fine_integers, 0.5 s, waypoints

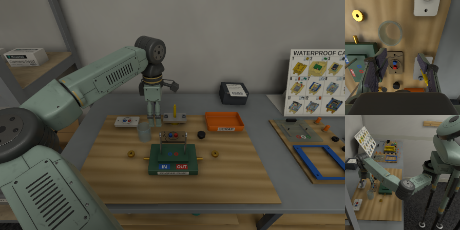R 726 63 960, -1 0 -100, 100 0 -1, 68. Base. Head 0 39. Camera 242 0 1357, 78 0 -63, 0 -100 0
72596,6292,95960,-22244,-22169,104,6843,0,0,0,-8,6806

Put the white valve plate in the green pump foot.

77429,18166,96923,-22224,-22175,35,6845,-7,7,0,-11,6805
